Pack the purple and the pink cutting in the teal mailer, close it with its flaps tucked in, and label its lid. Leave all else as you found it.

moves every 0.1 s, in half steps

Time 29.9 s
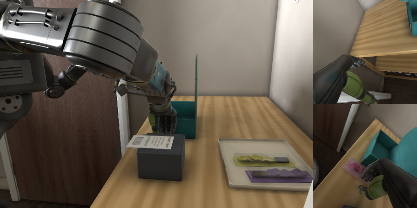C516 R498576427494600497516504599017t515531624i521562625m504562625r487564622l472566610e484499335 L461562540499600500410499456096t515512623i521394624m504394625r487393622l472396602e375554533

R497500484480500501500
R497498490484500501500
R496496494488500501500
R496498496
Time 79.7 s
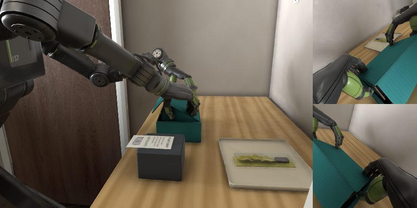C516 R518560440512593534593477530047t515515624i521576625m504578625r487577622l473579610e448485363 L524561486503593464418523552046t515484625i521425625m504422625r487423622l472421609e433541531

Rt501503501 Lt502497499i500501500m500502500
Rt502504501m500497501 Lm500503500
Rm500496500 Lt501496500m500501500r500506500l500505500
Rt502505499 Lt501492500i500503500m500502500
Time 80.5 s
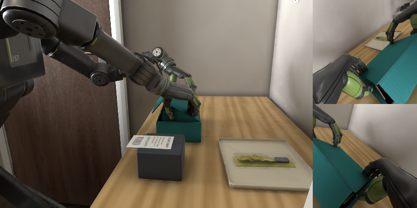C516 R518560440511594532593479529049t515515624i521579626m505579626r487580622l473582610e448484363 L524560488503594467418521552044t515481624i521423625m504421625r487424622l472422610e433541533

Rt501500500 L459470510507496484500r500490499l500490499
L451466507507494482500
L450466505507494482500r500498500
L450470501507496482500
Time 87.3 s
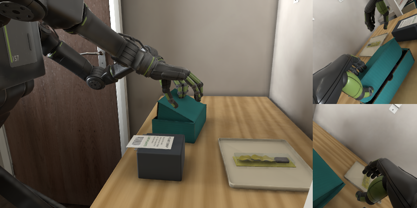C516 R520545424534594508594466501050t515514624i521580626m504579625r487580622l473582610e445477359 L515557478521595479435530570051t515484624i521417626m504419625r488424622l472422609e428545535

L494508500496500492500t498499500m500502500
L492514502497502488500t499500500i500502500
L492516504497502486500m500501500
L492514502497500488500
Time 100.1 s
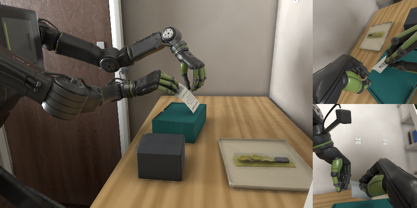C516 R515543465590535524543429444000t515538624i521548625m504551625r487550621l472549609e444533393 L532549478501600499429502570008t515465625i521442626m504442625r487441621l472439609e448523520

hold
R498498498 L496496498
hold
hold
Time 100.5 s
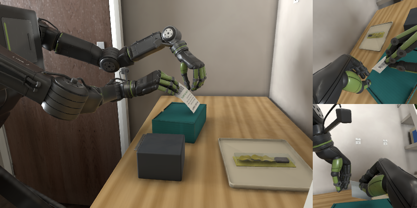C516 R515543465590535524543429444000t515538624i521548625m504551625r487550621l472549609e444533393 L532548478501600499429502571008t515465625i521442626m504442625r487441621l472439609e448523520

R498500500496498502500
R498504500490494501500
R500506500488494501500
R500506500488494503500t503508497i500501500
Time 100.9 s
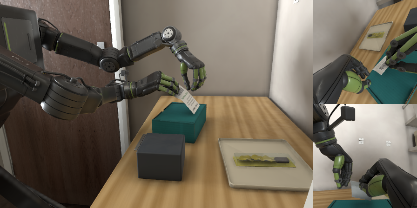C516 R515544465589538525545426450000t515538624i521548625m504551625r487550621l472549609e444533392 L532548478501600499429502570008t515465625i521442626m504442625r487441621l472439609e448523520

R500506502486494503500
R498506502486494501500
R498506500488494501500
R500506500488494503500
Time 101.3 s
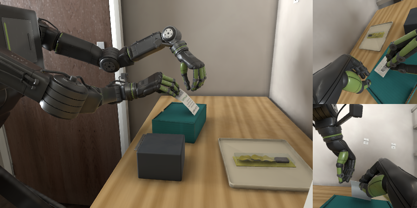C516 R515546465587542525549423460000t515538624i521548625m504551625r487550621l472549609e444532390 L532548478501600499429502570008t515465625i521442626m504442625r487441621l472439609e448523520

R498508502488494503500e506488492
R496510504490494501500 L498500496
R490516503494496502500 L499508478
R486522503 L501520456
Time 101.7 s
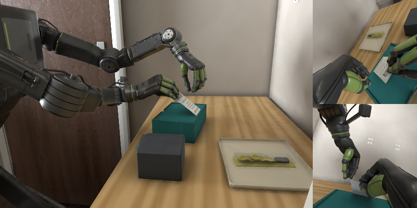C516 R515549466586545525552421467000t515538624i521549625m504551625r487550621l472549609e445531389 L532549476501600499429502570008t515465625i521442626m504442625r487441621l472439609e448523519

R482526503 L500530440
R484526503 L500532436
R484526503 L499530444
R486526503 L499528456
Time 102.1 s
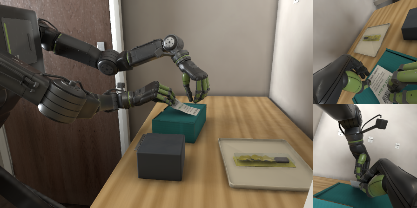C516 R512555467585546525552421467000t515538624i521549625m504551625r487550621l472549609e443534390 L532556464501600499429501571008t515465625i521442626m504442625r487441621l472439609e449525511

R488528503 L496528470
R490526503e495508512 L493528480
R494514502 L495526488
L496522494
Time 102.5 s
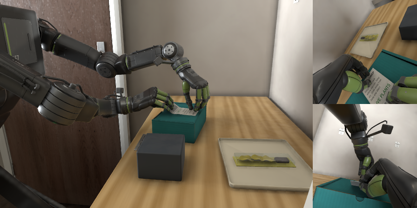C516 R510560468585545525552421467000t515538624i521548625m504551625r487551622l472549609e442536392 L532563459501600499429502571008t515465625i521442626m504442625r487441621l472439609e448527507

L496518498
L496516498
L496518500
L498516500
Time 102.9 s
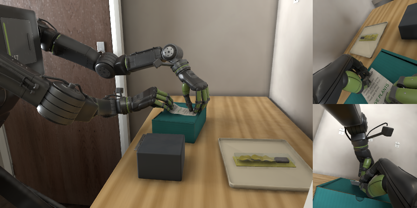C516 R510560468585546525552421467000t515538624i521548625m504552626r487551622l472549609e442536392 L532564458502600498429502571008t514465624i521442626m504442625r487441621l472439609e448528507

hold
Rr501498499
hold
Li500499500
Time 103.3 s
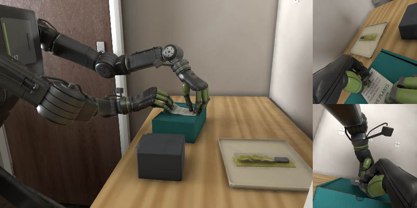C516 R510560468585546525552421467000t515538624i521548625m504552626r488551621l472549609e442536392 L532564458501600499429502571008t514465625i521442626m504442625r487441621l472439609e448527507

Lt501499500
R500500502t503510497i500499499
Rt503511497 Li499499500
Li499499499
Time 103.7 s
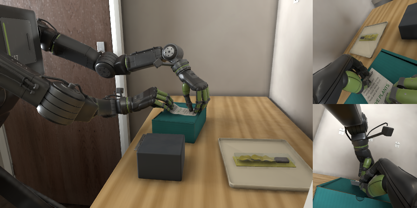C516 R510560468585546525552421467000t515538624i521548625m504552626r488551621l472549609e442536392 L532564458501600499429502571009t515465625i521442625m504442625r487441621l472439609e448527507

Lt501498499
Rt503511496
Rt502505498i500499500m500499499r500499499 Li501500501
Rt500499500i500501500m500499500r500499500 Li501498501
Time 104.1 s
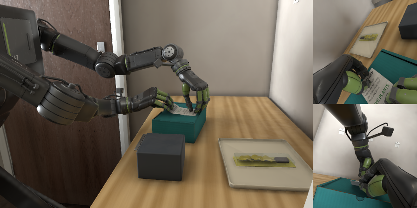C516 R510560468585546525552421467000t515538624i521549625m504552625r488551621l472549609e442536392 L532564458502600499429502571009t515466624i521441625m504442625r487441621l472439609e448527507

Rt500498500i500502501m500502500r500502500l500502500 Lt501494499i500501500m500501500
R498498500t500496500i500504501m500505500r500504500l500505500 Lt501490497i500502498m500502499
Rt501490500i500516501m500511500r501509500l500511500 Lt501491498i500502499
Rt501486500i500514500m500511500r500513500l499515500
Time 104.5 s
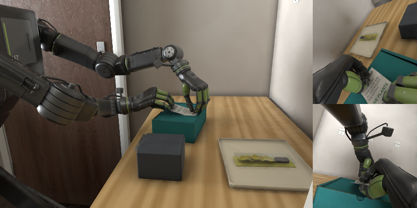C516 R510560468585546525552421467012t514531624i521556626m504559625r488558621l472557609e442536392 L532565458501600499429502571002t515460623i521443624m504444624r487441621l472439609e448527507

Rt502487500i500513500m500508500r500508500l500509500 Lt501495499i500501500
Rt502490500i500506500r499506500l500507500
Ri500503500l501504500
Rt503494501l500503500 Lt500499500i500499501m500499501
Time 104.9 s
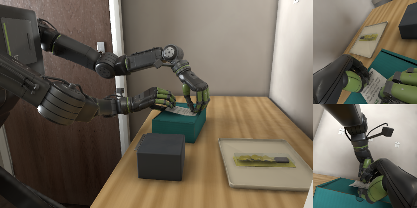C516 R510560468585545525552421467027t514523623i521565626m504565625r487566621l473567609e442536392 L532565458502600498429502571000t516458622i521444624m504445624r487441621l472439609e448528507

R496498502t503495501 Lt500501500i500498501
Rt503496501 Lm500498501
Lt500502501
Rt503497501 Lt500503501i500497501
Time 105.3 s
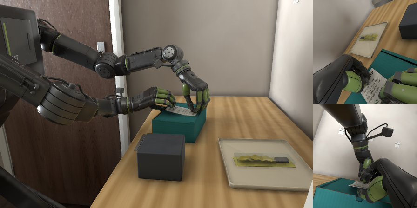C516 R510560468585546525552421467029t516522624i521565626m504565625r487566621l472568609e442536392 L532565458502600498429503571000t515458622i521445624m504445624r487441621l472439609e448528507

R498498502
Rt501499501
hold
Rt499501500
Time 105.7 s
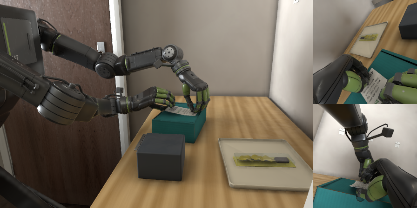C516 R510560468585546525552421467029t517521625i521565626m504565625r487566621l472568609e442536392 L532565458502600498429503571000t515458622i521445624m504445624r487441621l472439609e448528507

hold
Rt498502500 Lt500502501
Rt498504500
Rt499506500 L498498500500500500500
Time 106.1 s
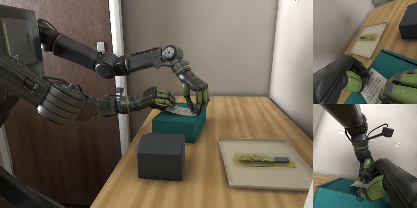C516 R510560468585546525552421467026t515524625i521565626m504565625r487566621l472568609e442536392 L532565458502600498429503571000t515458622i521445624m504445624r487441621l472439609e448528507

hold
hold
hold
hold
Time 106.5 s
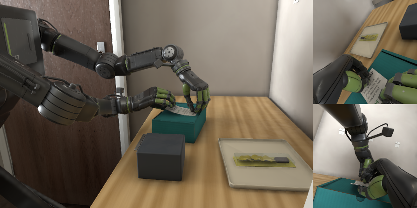C516 R510560468585546525552421467022t515528625i521565626m504565625r487566621l472568609e442536392 L532565458502600498429503571001t516459623i521443624m504443624r487441621l472439609e448528507

L498498500
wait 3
R490496501
R480494505502500498500 Lt500502501m500499501
R476492507 L496496500t499505501i500497501m500497501r500498500l500499500
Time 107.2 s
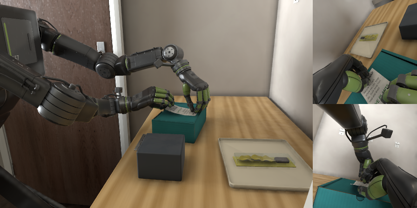C516 R508560468586545525552421467022t515528625i521565626m504565625r487566621l472568609e441537392 L532565458502600498429503571002t516460623i521443624m504443625r487441621l472439609e448528507

R473490508 L494494502t499507501m500496501l500498500
R465486510 L494486502502500500500t500506501i500497501r500498500
R453482507 L492480502
R444480495e499502488 L480478505
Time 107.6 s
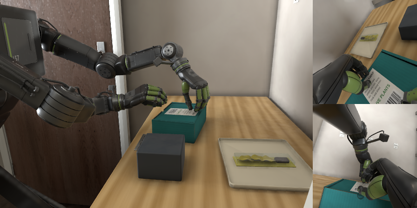C516 R501557470586545526551421467022t515528625i521565626m504565625r487566621l472568609e440538392 L531562458502600499429502571012t515466624i521439626m504440626r487439621l472437609e448528508

R441480481e499500478 L467484510t500501500
R447484477 L461494514
R459488482e487512479 L463504512
R477494489e489512487 L476514507
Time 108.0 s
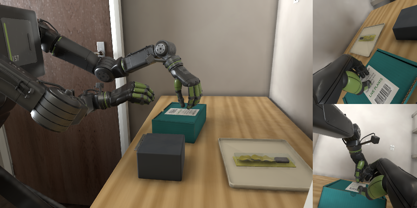C516 R490554467586545526551421467022t515528625i521565626m504565625r487566621l472568609e439539387 L524561461502600499429502570013t515467624i521439626m504439626r487439621l472437609e444533514

L490520503
L496524500
L498522500
L498514500m500499500
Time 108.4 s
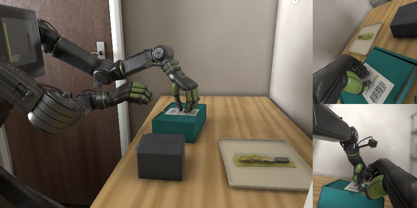C516 R489554466586545526551421467022t515528625i521565626m504565625r487566621l472568609e438540387 L523565461502600499429503571013t515468624i521439626m504440625r487439621l472437609e443535514

hold
L498506500
L498496500
L496486500
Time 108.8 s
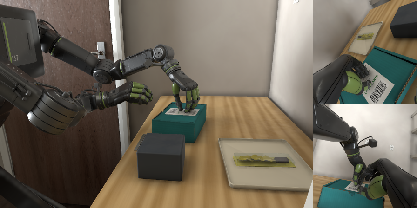C516 R489554466586545526551421467022t515528625i521565626m504565625r487566621l472568609e438540387 L523565462501600499429502571014t515467624i521439626m504439625r487439621l472437609e443535514

L494476500i501500500
L480474505
L465482512
L459496516
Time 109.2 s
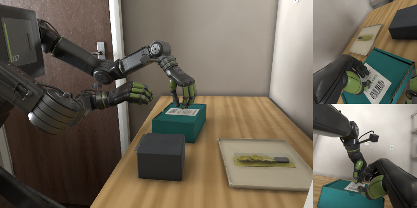C516 R489554466586545526551421467022t515528625i521565626m504565625r487566621l472568609e439540387 L521561462502600499429502571014t515468624i522439626m504439625r487439621l472437609e441536517

L461504514i499500500
L473514508
L488520501
L496524498
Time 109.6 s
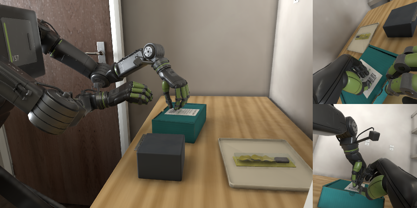C516 R489554466586545526551421467022t515528625i521565626m504565625r487566621l472568609e438540387 L514563465502600499429502570014t515468624i521439626m504439625r487439621l472437609e438540521

L500520498
L498512500
L498512500
L500506500
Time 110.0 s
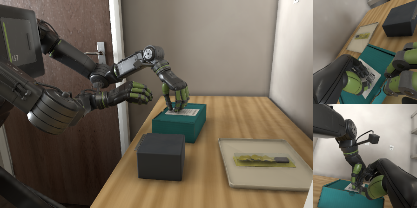C516 R489554466586545526551421467022t515528625i521565626m504565625r487566621l472568609e439540387 L514565465502600498429503571014t515468624i521440625m504439625r487439621l472437609e437541521

L498498500t500499500i501499500
L498492500
L498486500
L498480500
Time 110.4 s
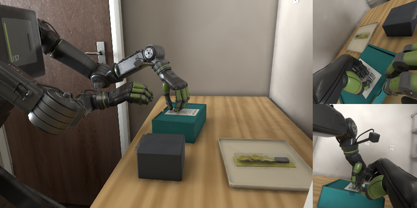C516 R490554466586545526551421467022t515528625i521565626m504565625r487566621l472568609e438540387 L514564465501600499429502571013t515467624i521439625m504439625r487439621l472437609e438540521

L498478500
L498484500
Li499500500
hold
L498498498
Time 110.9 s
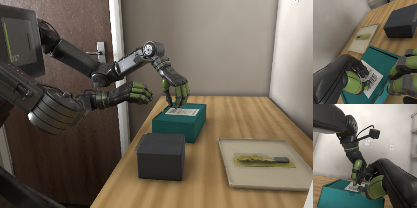C516 R489554466586545526551421467022t515528625i521565626m504565625r487566621l472568609e438540387 L514561465502600499429502571013t515467624i521439625m504439625r487439621l472437609e438539521

R496496498t500495500i500505500m500506500r500505500l500505500 L498494500t500507500i500494500m500494500r500494500l500494500
R481490491t500486500i500514500m500513500r500511500l501513500e491512489 L498480506t500518500i500482500m500484500r500484500l498482500
R467484484m500513500r500511500e479524481 L497466516t500517500m500484500r500486500l499484500
R461482482r500509500l500508499e471528478 L494460538m500489500r500489500l501489499
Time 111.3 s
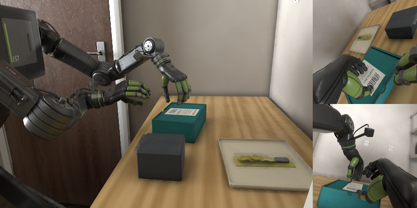C516 R485552464586545526551421467047t515516625i521578626m504578626r487577622l473580610e436542384 L514557467502600499429502571045t515483624i521422626m504423625r487424621l471420610e439538522

R465480484e473524480 L492462562r500494500
R479488489e483516489 L491462578t500502500r500497500
Rl500501500 L491462582
R498498500 L491464578
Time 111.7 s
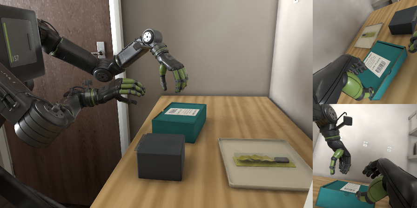C516 R481550462586545526551421467050t515514625i521579626m504579626r487580621l472582609e433546382 L513549484502600499429502570050t515486624i521421625m504421625r487420622l472418609e437536531

L492466570
L493472554
L494478540
L497488520
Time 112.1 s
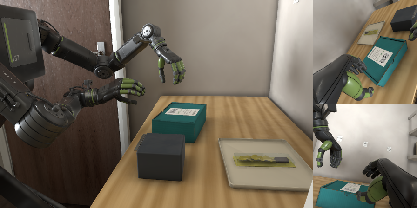C516 R481550463586545526551421467050t515514625i521579626m504579626r487580621l472582609e433546382 L512544495502600499429502570050t515486624i521421625m504421625r487420622l472418609e436533538

hold
L498498498
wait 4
R496498498
hold
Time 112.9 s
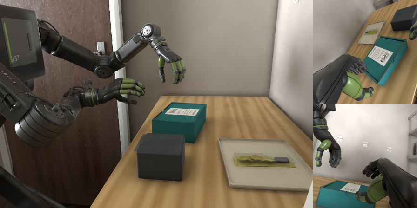C516 R481550463586545526551421467050t515514625i521579626m504579626r487580621l472582609e433546382 L512544495501600499429502570050t515486624i521421625m504421625r487420622l472418609e436533539

hold
hold
hold
hold
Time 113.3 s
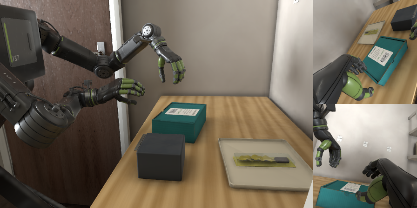C516 R481550462586545526551421467050t515514625i521579626m504579626r487580621l472582609e433546382 L512544495501600499429502570050t515486624i521421625m504421625r487420622l472418609e436533539

hold
hold
hold
hold
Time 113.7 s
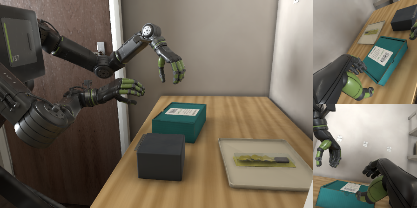C516 R481550462586545526551421467050t515514625i521579626m504579626r487580621l472582609e433546382 L512544495501600499429502570050t515486624i521421625m504421625r487420622l472418609e436533539

done
